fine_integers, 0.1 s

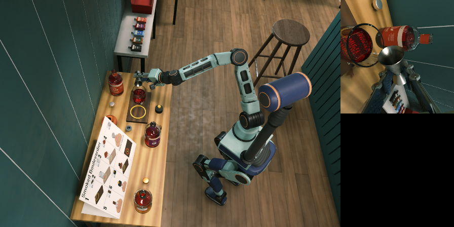R 699 233 1000, 83 18 -53, 44 36 82, 26. Base. Camera -99 1011 2330, 31 -45 -84, -75 -65 7
69920,23252,100049,11777,19361,8688,2620,0,0,0

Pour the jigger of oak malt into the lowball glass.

69093,22295,99349,16260,17094,10819,16,-5,2,0
